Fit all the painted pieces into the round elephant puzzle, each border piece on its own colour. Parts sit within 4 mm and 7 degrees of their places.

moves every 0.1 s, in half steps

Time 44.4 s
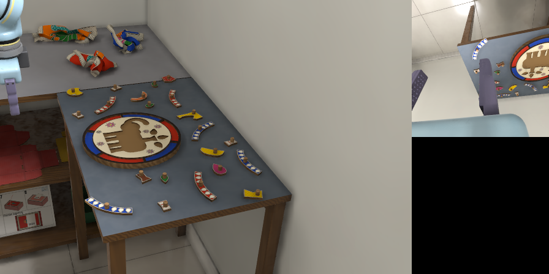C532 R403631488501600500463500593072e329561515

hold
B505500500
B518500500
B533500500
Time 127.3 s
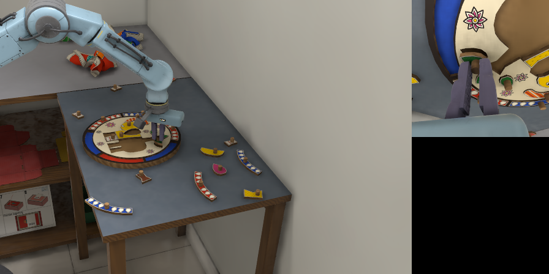C532 R475702563500600499403500525010e411606542

R502502499
hold
hold
hold
R500504500
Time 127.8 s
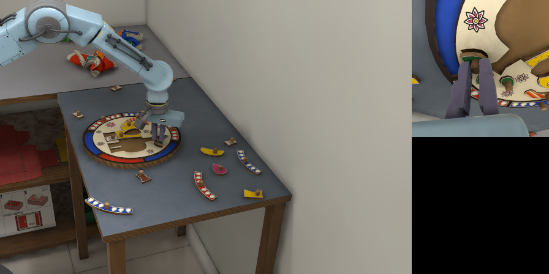C532 R476702563500600499403500526010e411606542

R499506498
R497510499
R500512500
R501510502
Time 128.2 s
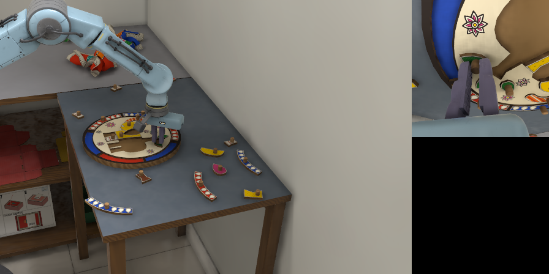C532 R476704563500600499403500526010e411607542

R500506500
hold
hold
hold
R500500500500500500510
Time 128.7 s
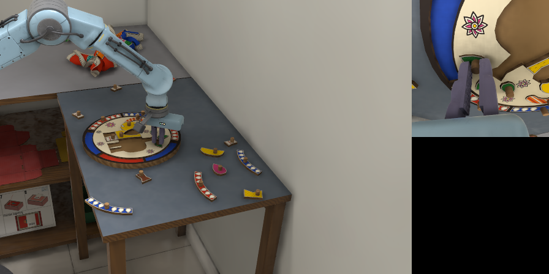C532 R475704563500600499403500526010e412607542

R500500500500500500507
hold
hold
hold
hold
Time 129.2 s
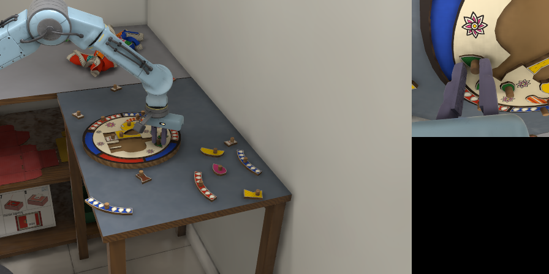C532 R475705563500600499403500526018e412607542

R498482501
R502468495500498500500
R522470469500494500500
R546482436500492500500
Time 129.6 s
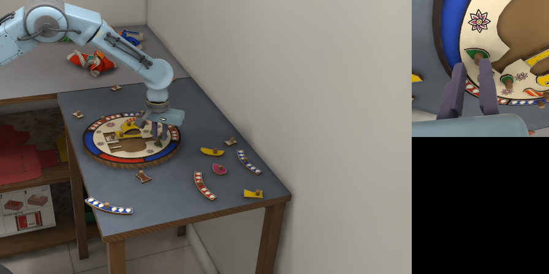C532 R477699561500600499403500524018e411606540

R560494418500490500500
R561498416500488500500
R562500415500488500500
R563500412500488500500
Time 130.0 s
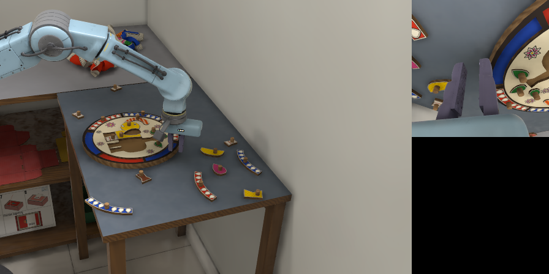C532 R490698542500600499401500515018e417614530

R561502417500488500500
R558504419499490498500
R550506430499492498500
R544510440500492500500
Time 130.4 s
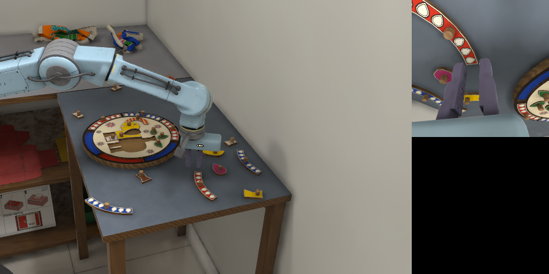C532 R502699525500600499400501507018e423630523

R532518457500494500500
R520524472
R509516487500498500500
R504508496
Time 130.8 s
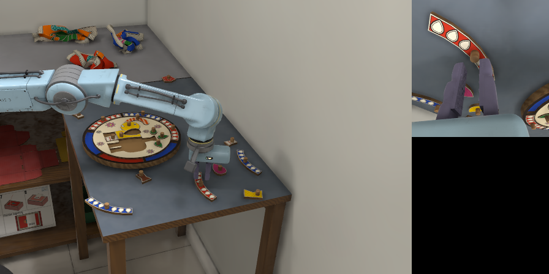C532 R507703519500600499400500504018e426643521

hold
hold
hold
R501514502
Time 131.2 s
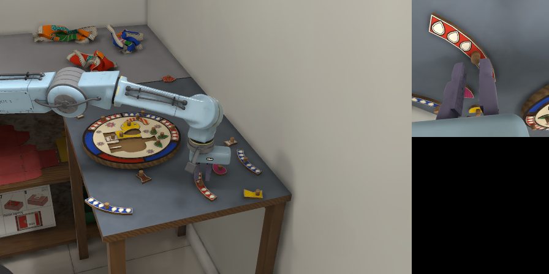C532 R507703519500600499400500504018e426644521

R501526502
R501526502
R500514500
hold
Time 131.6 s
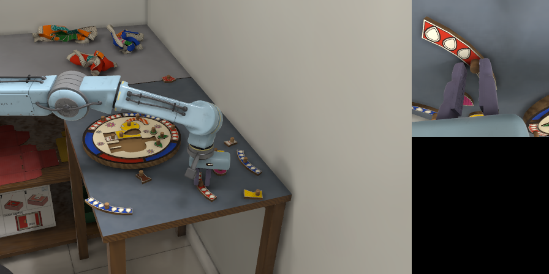C532 R507708519500600499400500504018e426647521

hold
R500500500500500500482
hold
hold
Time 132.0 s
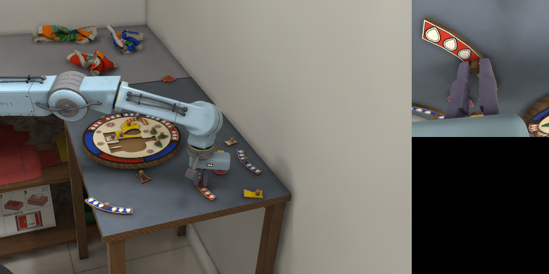C532 R507708519500600499400500504011e427647521

hold
hold
hold
R500476500
R498454501500498500500
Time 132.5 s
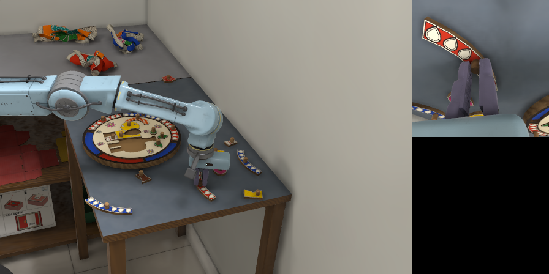C532 R507706519500600499400500504011e426646521

R487452505500492500500
R471466510500486500500
R466470513500482500500
R458476514500478500500
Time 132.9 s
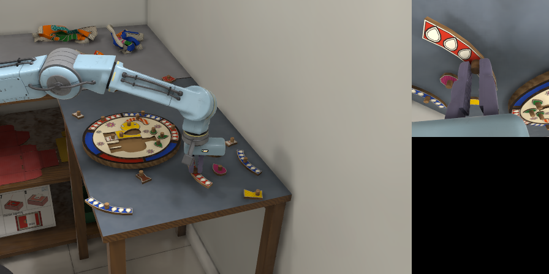C532 R503698520500600499400500495011e423630520

R447490520501470502500
R436494523500466500500
R432498525500464500500
R432498525501464502500
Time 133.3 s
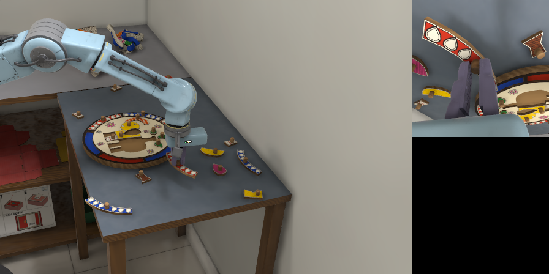C532 R490696525501600499404500471011e415612518

R432500525501462502500
R432500525500462500500
R432500525500464500500
R433500523500464500500
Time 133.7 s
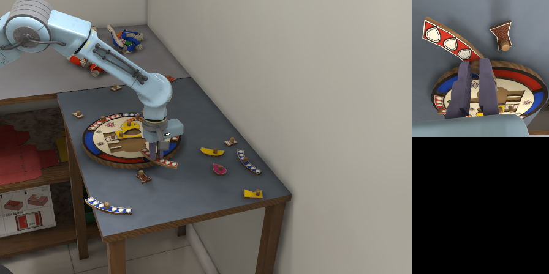C532 R475696530501600499416500445011e408601517

R431500524501462502500
R434498524501464502500
R437500525500466500500
R440502523500468500500
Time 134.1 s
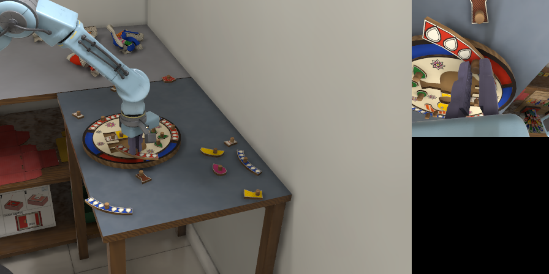C532 R460696536501600499434500424011e401592517

R446506518498472501500
R460514514500478500500
R476526510500486500500
R491528505501494502500
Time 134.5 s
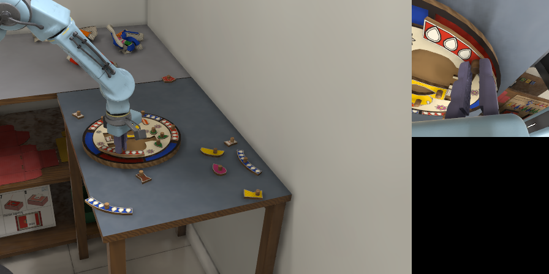C532 R451699539501600499448499415011e399590517

R496520502
R500506500500500500500
hold
R500500500
hold
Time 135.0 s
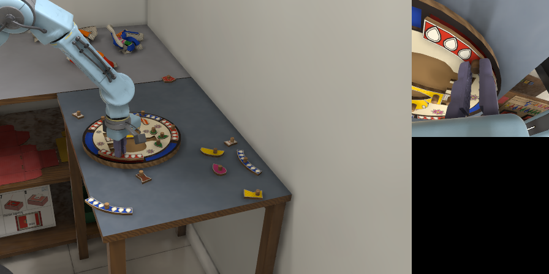C532 R451702539500600499449499414011e400591518

hold
hold
R500504500
R501508502
R501512502
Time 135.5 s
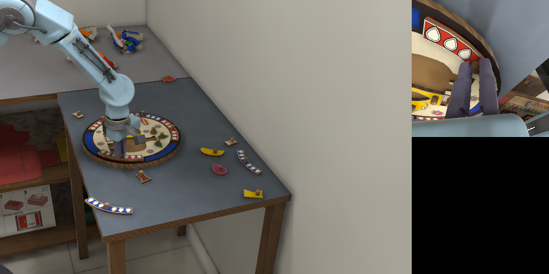C532 R451703539500600499449499414011e401592518

R500512500
R500510500
R500506500
hold
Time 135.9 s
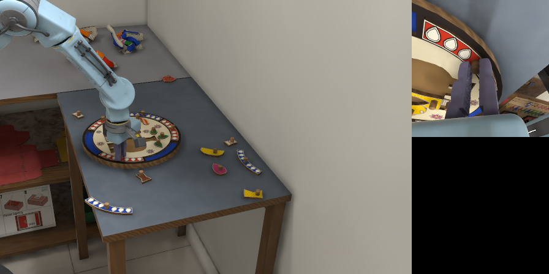C532 R451705539500600499449499414011e402593518

hold
R499502498500500500510
R499502498500500500507
hold
hold
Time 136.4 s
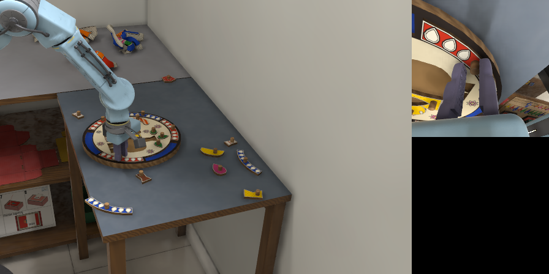C532 R451705539500600499449499414018e402593518

hold
hold
R500482500
R499468494500502500500
R498468465500510500500
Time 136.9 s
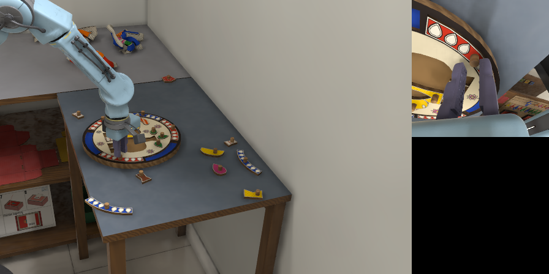C532 R451701538501600499448499415018e400591517

R498480434500516500500
R496488412500522500500
R495494406500524500500
R496500403500524500500
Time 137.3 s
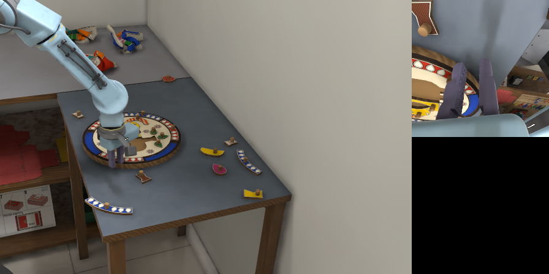C532 R450699519500600499434499425018e396588508

R497502401500526500500
R496500403500526500500
R497502410502522499500
R497506423500520500500
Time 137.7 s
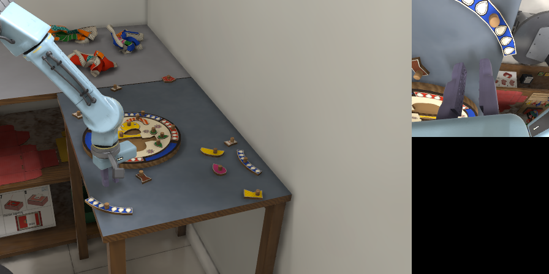C532 R449699499501600500422500437018e393589498

R498512434499516498500
R500518455499512498500
R499522471500508500500
R499518489
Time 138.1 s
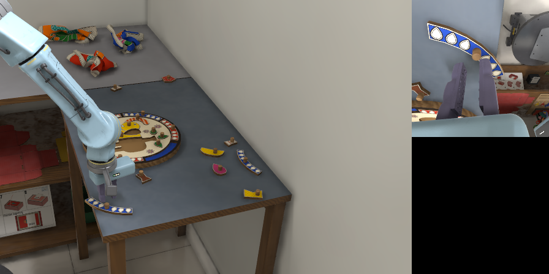C532 R449703490501600499417500444018e393592493

R500508496
R500502500
hold
hold
hold
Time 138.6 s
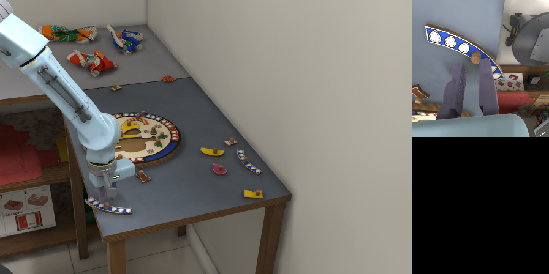C532 R449704490501600499417500444018e394592492

R500514500
R500528500
R500526500
R500514500
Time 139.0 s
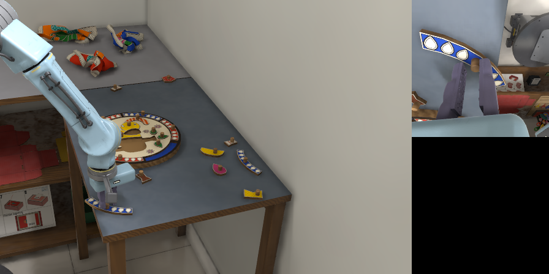C532 R449708490501600499417500444018e396595492

hold
hold
R500500500500500500482
hold
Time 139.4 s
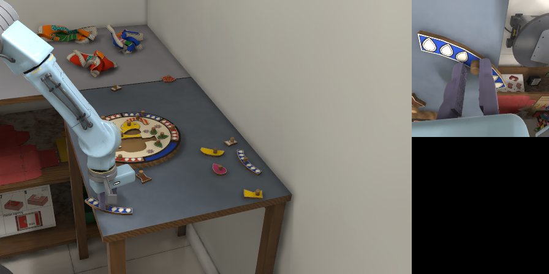C532 R449708490501600499417500444015e396595492

hold
hold
hold
hold
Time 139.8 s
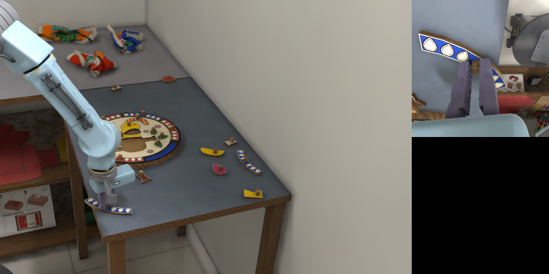C532 R449708490501600499417500444010e396595492

R499476498
R497454504500502500500
R488444533500512500500
R479452564500522500500
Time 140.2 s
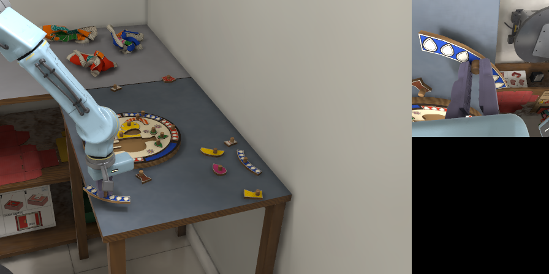C532 R447699495501600499414500449010e392590494

R470468587500528500500
R465486594501532502500
R466498598501534502500
R465500603500536500500
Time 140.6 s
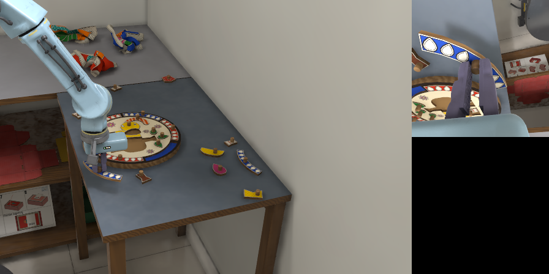C532 R440696515501600499404500472010e389582508

R465500603500536500500
R465500600500534500500
R465500600500536500500
R465500599500536500500
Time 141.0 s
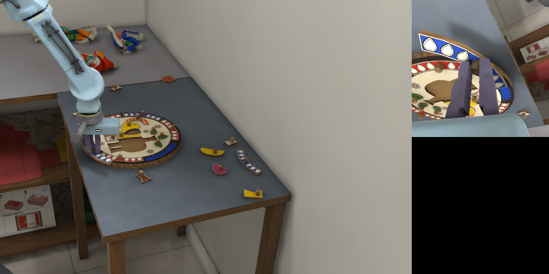C532 R433696537501600499400501498010e387579524

R465500600500534500500
R467502595501532502500
R472506581500528500500
R478512567500524500500
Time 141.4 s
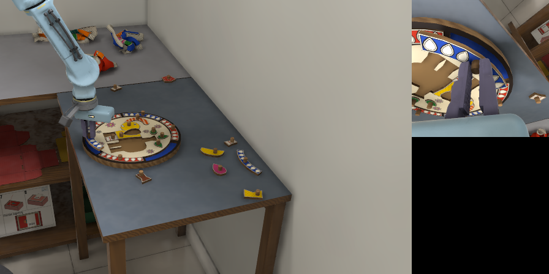C532 R426697556501600499402501520010e385578539

R485522546500516500500
R493528521500508500500
R498522505
hold
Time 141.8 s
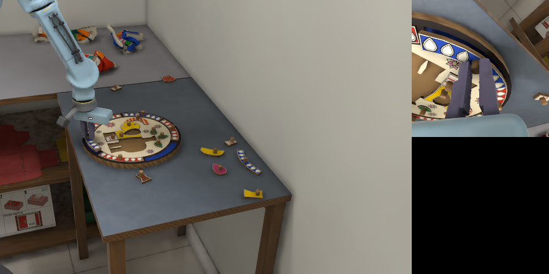C532 R424702561501600499403501526010e387580545

R500502500
hold
hold
R500504500
R500508500
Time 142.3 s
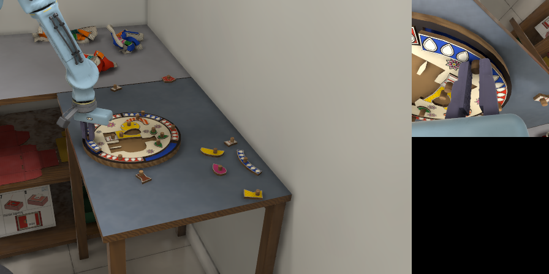C532 R424703561501600499403501526010e387581545

R500512500
R500512500
R500510500
R498506501
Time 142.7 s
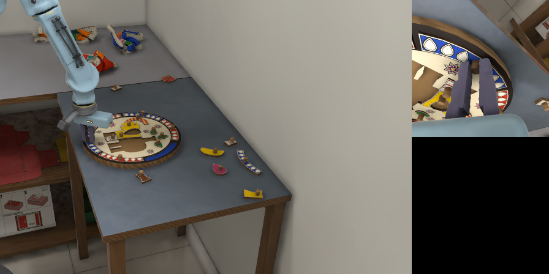C532 R424705561501600499403501526011e389582546

hold
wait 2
R500502500500502500510
R500502500500502500507
hold
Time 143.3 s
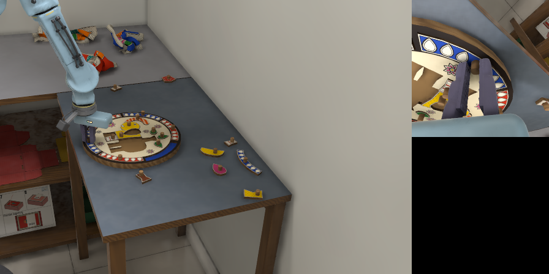C532 R424705561501600499404501527017e389582546

hold
hold
hold
R500484500
R496468506
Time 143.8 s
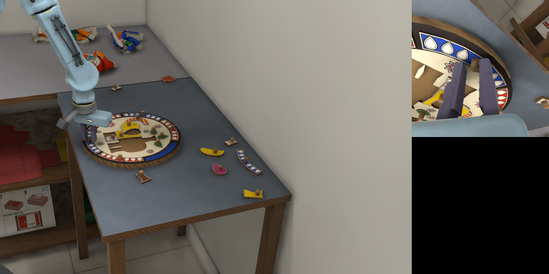C532 R424703561501600499404501527018e388581546

R487468531500510500500
R475478562500520500500
R470488582500526500500
R466496589500530500500
